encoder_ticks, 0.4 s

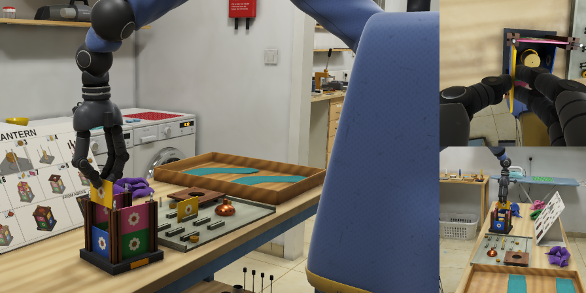R joints 129 -3 -120 101 -54 33 -68, 659 184 204, 0 -4 -100, -16 -99 4, 0, tips 0 -10 176, 15 9 178, -15 10 178. Torso joints 627. Camera -242 975 506, 58 -79 -19, -80 -59 2
3521,2017,679,3197,1433,2427,1277,0,0,-10,176,15,9,178,-15,10,178,627

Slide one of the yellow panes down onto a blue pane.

3513,2015,677,3198,1436,2417,1279,0,0,3,170,15,-2,173,-15,-2,173,627
